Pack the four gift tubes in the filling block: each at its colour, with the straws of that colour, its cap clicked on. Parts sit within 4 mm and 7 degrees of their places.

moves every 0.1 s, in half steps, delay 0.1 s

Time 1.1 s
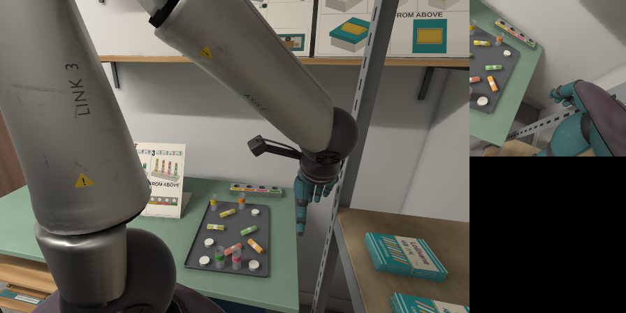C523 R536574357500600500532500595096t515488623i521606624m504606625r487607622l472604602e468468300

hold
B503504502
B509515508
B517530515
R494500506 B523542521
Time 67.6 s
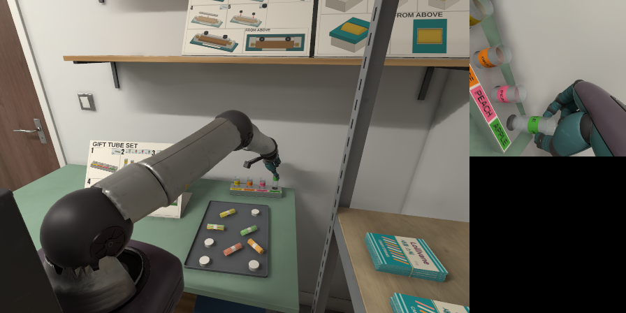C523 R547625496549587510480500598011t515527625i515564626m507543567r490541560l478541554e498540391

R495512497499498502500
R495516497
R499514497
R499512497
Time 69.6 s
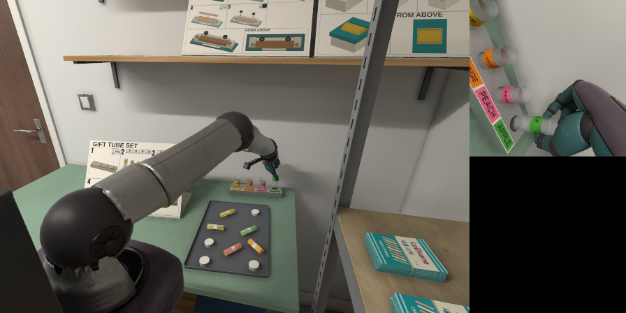C523 R546627496548587509479501598011t515527625i515564626m507543567r490541560l478541554e499541391

hold
hold
R497496498
hold
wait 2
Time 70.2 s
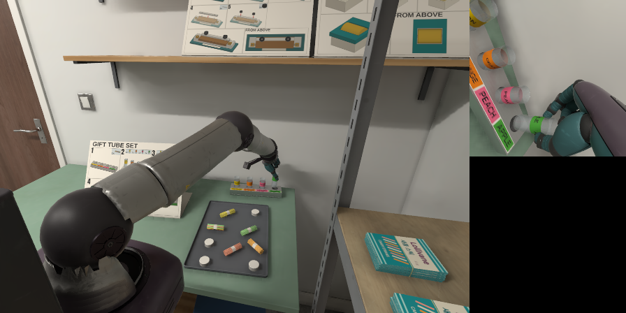C523 R546626496548587509479501598011t515527625i515564626m507543567r490541560l478541554e499540391

hold
R498504499502502489500
R498510499501502482500
R497514498503500483500
R498512499
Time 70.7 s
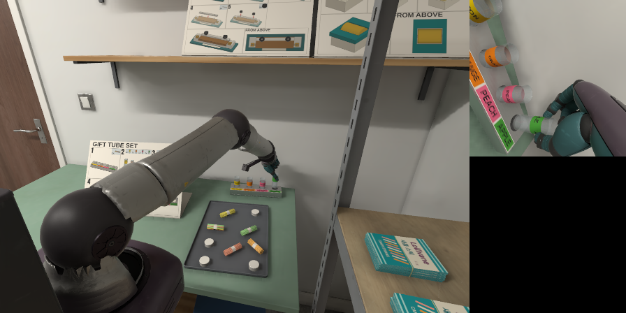C523 R546628496554583510480501598011t515527625i515564626m507543567r490541560l478541554e495539393

R501510498
R499510497
R499508497
R499506497
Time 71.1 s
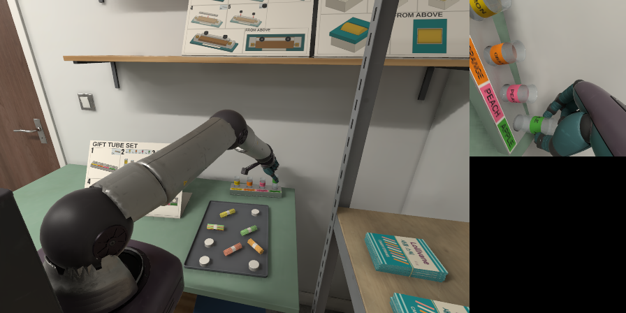C523 R546630496555583511480501598011t515527625i515564626m507543567r490541560l478541554e495540394

hold
hold
hold
R499508497
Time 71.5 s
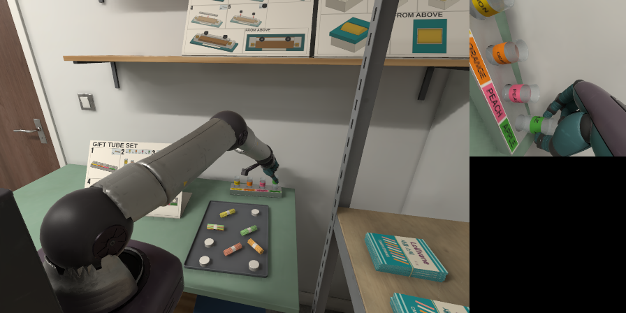C523 R546630496555583511480501598011t515527625i515564626m507543567r490541560l478541554e495541394

R499516497
R499522497
R498520499
R498512499
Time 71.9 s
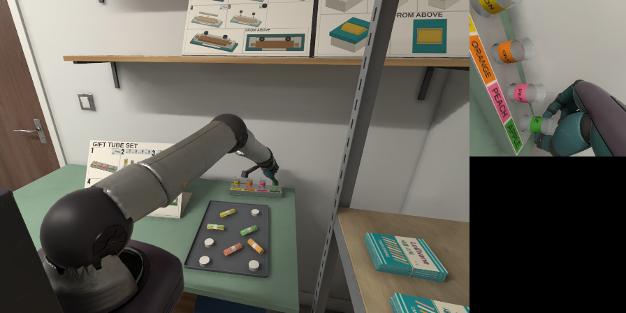C523 R546634496555583511480501598011t515527625i515564626m507543567r490541560l478541554e495543394

hold
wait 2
Rt500504499i500497499
Rt499500500i500499500
Rt500498500i500502500
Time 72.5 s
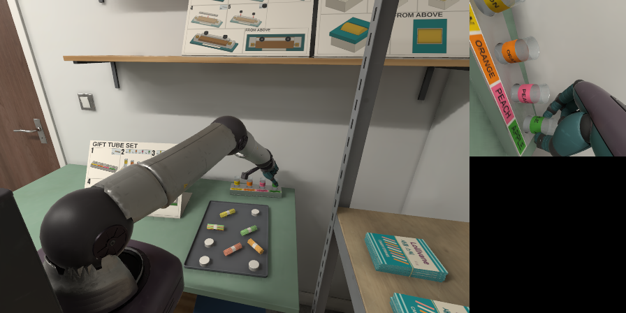C523 R546635496555583511480501598012t515527625i515565626m507543567r490541560l478541554e495544394

Rt500496500i500504500
Rt501492499i500509499m500500502r500500502l500500501
Rt500495500i500507500m500501503r500499503l501499503
Rt500498500i500503500m499500506r500499505l500499504
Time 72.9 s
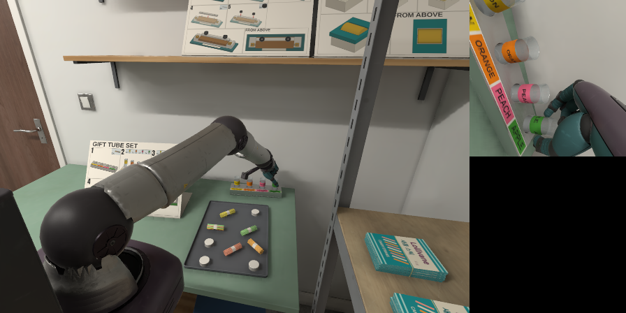C523 R546635496555583511480501598023t515520625i515573625m507544568r490541561l478540555e495544394

Rt500501500r500499503l500499504
Rm500500504r500500502l500500502
Rr500500502l501500501
hold
Rl500500501
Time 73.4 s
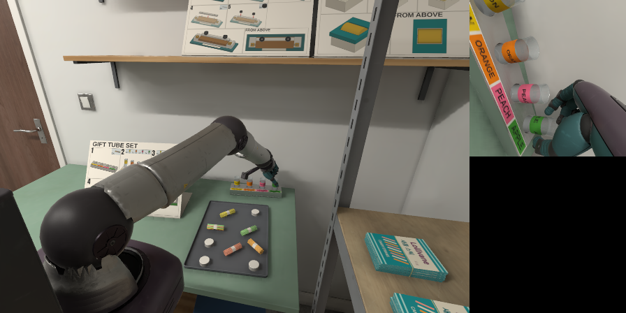C523 R546634496555583511480501598022t515521625i515573626m507544574r490540566l479539559e495544394

R499496497
R499494497
R499476497
R499448497
R488416488499498506500
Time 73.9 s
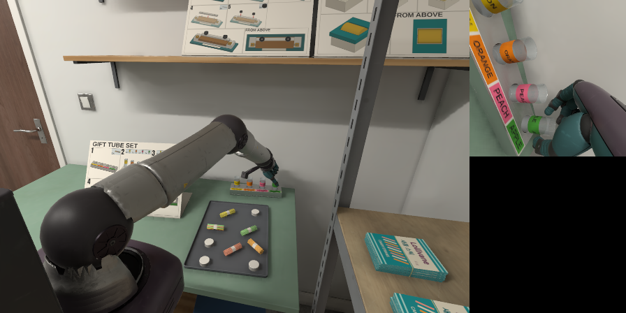C523 R546632496555583511480501598022t515521625i515573626m507544574r490540566l478539560e495542394

R471390471494496517500
R447404449488492535500
R426448430484488549500
R414496422480484560500
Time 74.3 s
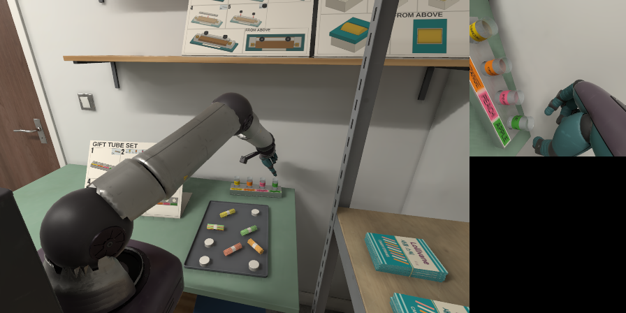C523 R536617487538592507475503597022t515521625i515573626m507544574r490540566l478539560e500527385

R412526421477482565500
R416536426476480567500
R418540427474480566500
R418542427474482566500
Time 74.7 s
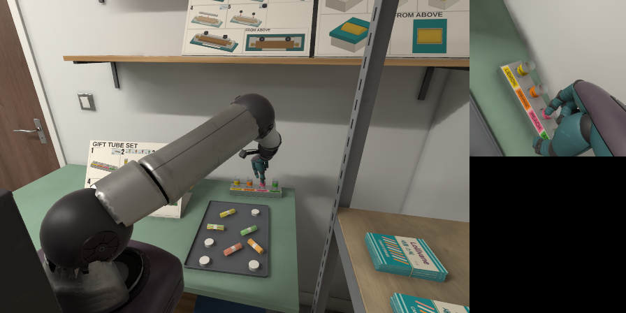C523 R521623475502600496463505593022t515521625i515573626m507544574r490540566l478539560e511530377

R418544427470482566500
R414548425469482563500
R411554423468482560500
R417554429473484552500
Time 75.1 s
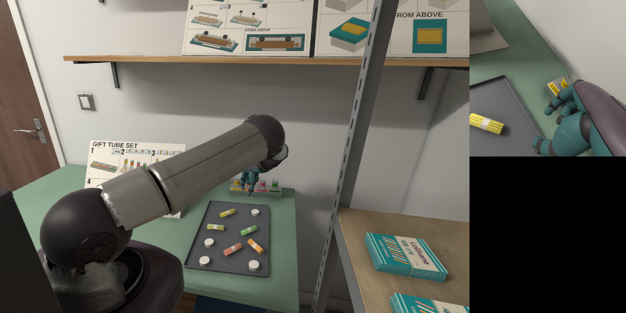C523 R508630463472594479453505588022t515521625i515573626m507544574r490540566l478539560e515542375

R432552443479488539500
R454540460487492522500
hold
hold
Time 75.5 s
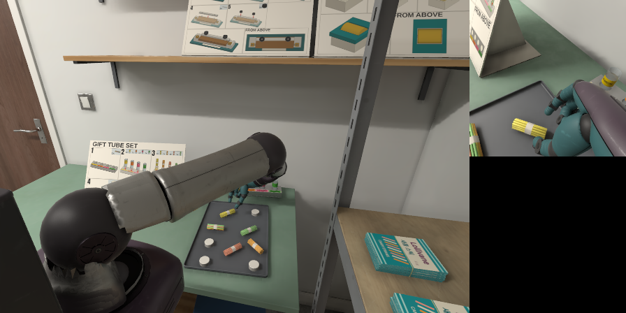C523 R498637455458585469448505585022t515521625i515573626m507544574r490540566l478539560e516550376

hold
hold
R500514500t500501500i500498500
R501528503t500506499i500493499m500500499r500500499l501500499
R499538502t500501500i500498500m499500500r499500500l501500500
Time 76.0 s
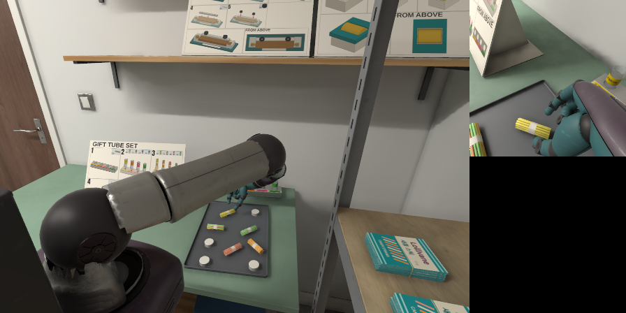C523 R498638455458585468447505585021t515522625i515572626m507544574r490540566l478539560e515552376

R499538502t500501500r499500500
R498532499m500500501r500500501
R499526497
R499514497502502501500
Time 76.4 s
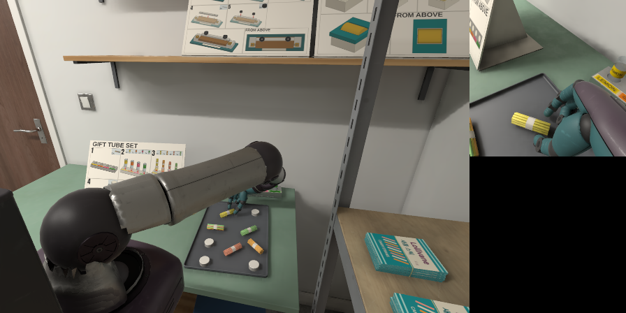C523 R498645456457585468447505585018t515524624i515570626m506543574r490540567l479539560e514556378

hold
hold
R499506497498500499500r500500499
Ri499501500
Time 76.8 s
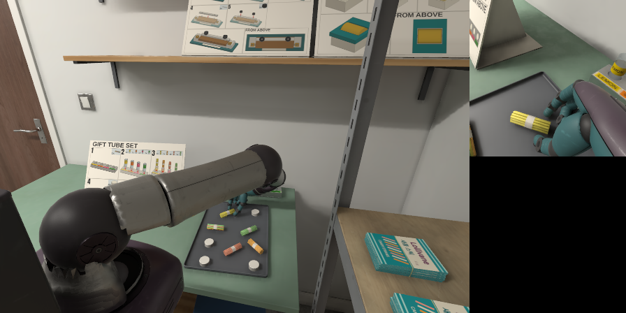C523 R498645456457585470448504585018t515524624i516569625m506543574r490540567l479539560e515557377

hold
Ri498501500
Rt500505500i499496500
hold
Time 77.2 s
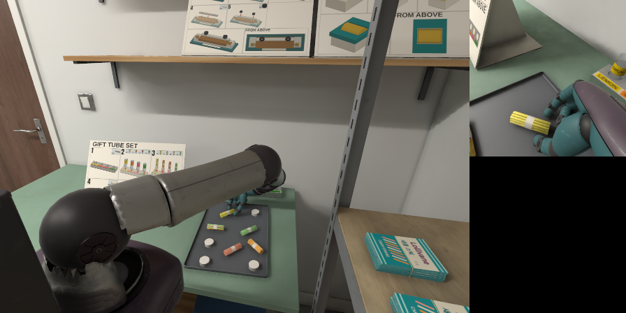C523 R498645456457585469448504585015t515526624i516568625m506543574r490540566l479539560e514557378

Rt500505500
Rt500504500i500495500
Rt500504500i500495500
Rt500504500i500494500
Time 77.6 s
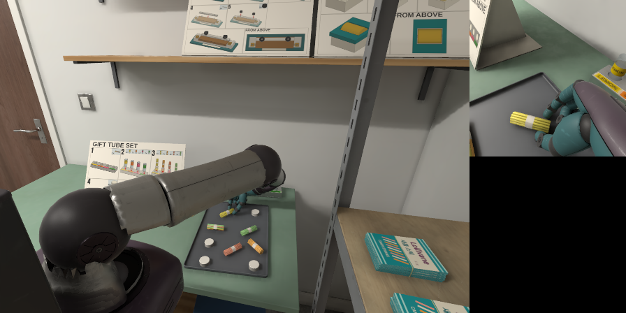C523 R498645456457585469448504585008t515531624i516565626m506543574r490540566l479539560e514557378

R500506493t500504500i500493500
Rt500501500i500496499
Rt500505498i500493497m500500498r500500499l500500499
Ri500493497m500500497r500500497l500500497
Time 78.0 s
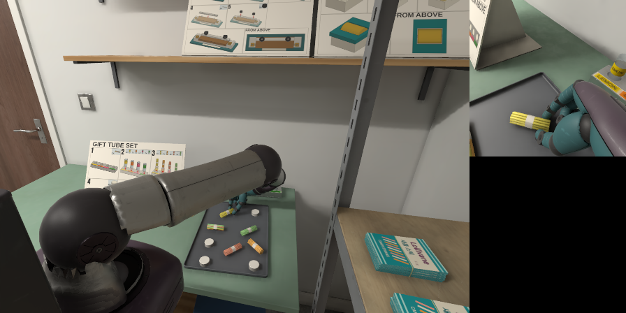C523 R498645456457585469448504585007t515532625i516563626m506544574r490540566l479539559e515557378

Rt500507498i500493498m500500497
Rm500500497r500500497l500500497
Rm500500497r500500497
Rm500500497l500501498
